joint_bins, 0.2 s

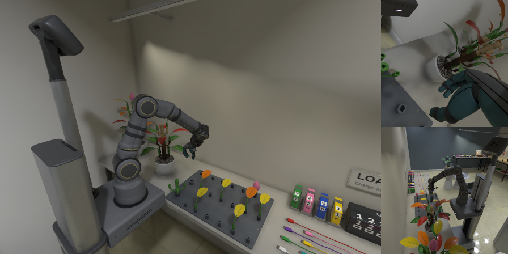R joints 22 16 -3 112 44 67 -142, 426 -51 208, 21 0 -98, 2 100 1, 30, tips 13 18 105, 20 61 105, 5 60 105. Torso joints 581. Base. Camera -283 -624 715, 74 59 -34, 62 -78 -2

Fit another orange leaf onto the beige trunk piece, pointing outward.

142 155 126 120 135 123 94 96 128 128 128 128 128 128 128 128 128 128 128 128 128
